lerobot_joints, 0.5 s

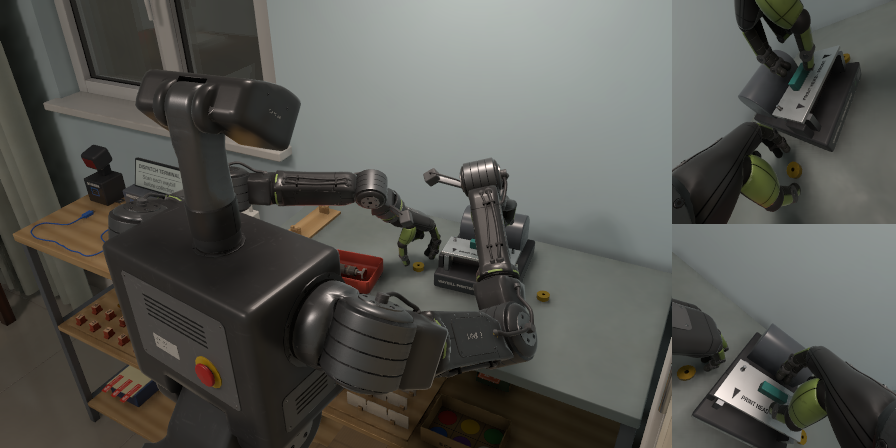R joints 57 12 -35 81 25 -87 24, 628 -91 116, 2 1 -100, 99 16 2, 32, tips 15 23 124, 25 70 125, 9 70 125, -10 40 61, -20 36 60. L joints 74 26 -83 85 53 -59 40, 587 44 40, 0 -1 -100, -91 42 0, 45, tips 15 -16 124, 24 -77 125, 6 -77 125, -10 -40 66, -22 -39 60. Torso joints 387. Base. Camera -386 -548 814, 65 56 -51, 62 -79 -6
{"right_j1.pos": 56.6, "right_j2.pos": 11.7, "right_j3.pos": -34.9, "right_j4.pos": 81.5, "right_j5.pos": 24.8, "right_j6.pos": -87.5, "right_j7.pos": 24.3, "right_grip.pos": 33, "right_thumb_x.pos": 15.2, "right_thumb_y.pos": 23.1, "right_thumb_z.pos": 124.5, "right_index_x.pos": 25.2, "right_index_y.pos": 69.9, "right_index_z.pos": 125.4, "right_middle_x.pos": 9.0, "right_middle_y.pos": 70.3, "right_middle_z.pos": 125.2, "right_ring_x.pos": -9.8, "right_ring_y.pos": 40.5, "right_ring_z.pos": 61.0, "right_little_x.pos": -20.2, "right_little_y.pos": 35.9, "right_little_z.pos": 60.2, "left_j1.pos": 74.1, "left_j2.pos": 26.0, "left_j3.pos": -82.6, "left_j4.pos": 84.7, "left_j5.pos": 53.0, "left_j6.pos": -58.6, "left_j7.pos": 40.0, "left_grip.pos": 47, "left_thumb_x.pos": 15.0, "left_thumb_y.pos": -16.4, "left_thumb_z.pos": 124.1, "left_index_x.pos": 24.0, "left_index_y.pos": -76.6, "left_index_z.pos": 125.3, "left_middle_x.pos": 6.4, "left_middle_y.pos": -76.8, "left_middle_z.pos": 125.1, "left_ring_x.pos": -9.9, "left_ring_y.pos": -40.5, "left_ring_z.pos": 65.7, "left_little_x.pos": -21.7, "left_little_y.pos": -39.0, "left_little_z.pos": 59.9, "t1.pos": 386.6, "forward.pos": 0.0, "left.pos": 0.0, "turn_left.pos": 0.0}

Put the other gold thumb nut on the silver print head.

{"right_j1.pos": 58.7, "right_j2.pos": 22.8, "right_j3.pos": -27.6, "right_j4.pos": 75.4, "right_j5.pos": 46.1, "right_j6.pos": -84.0, "right_j7.pos": -6.1, "right_grip.pos": 49, "right_thumb_x.pos": 15.2, "right_thumb_y.pos": 16.0, "right_thumb_z.pos": 124.3, "right_index_x.pos": 24.2, "right_index_y.pos": 77.9, "right_index_z.pos": 125.4, "right_middle_x.pos": 7.0, "right_middle_y.pos": 77.3, "right_middle_z.pos": 125.2, "right_ring_x.pos": -9.8, "right_ring_y.pos": 40.7, "right_ring_z.pos": 65.3, "right_little_x.pos": -20.3, "right_little_y.pos": 37.4, "right_little_z.pos": 60.2, "left_j1.pos": 74.1, "left_j2.pos": 25.9, "left_j3.pos": -82.6, "left_j4.pos": 84.6, "left_j5.pos": 53.0, "left_j6.pos": -58.5, "left_j7.pos": 40.0, "left_grip.pos": 47, "left_thumb_x.pos": 15.0, "left_thumb_y.pos": -16.2, "left_thumb_z.pos": 124.1, "left_index_x.pos": 24.0, "left_index_y.pos": -76.8, "left_index_z.pos": 125.4, "left_middle_x.pos": 6.4, "left_middle_y.pos": -76.8, "left_middle_z.pos": 125.1, "left_ring_x.pos": -9.9, "left_ring_y.pos": -40.6, "left_ring_z.pos": 65.7, "left_little_x.pos": -21.6, "left_little_y.pos": -39.0, "left_little_z.pos": 60.0, "t1.pos": 386.6, "forward.pos": 0.0, "left.pos": 0.2, "turn_left.pos": 0.0}
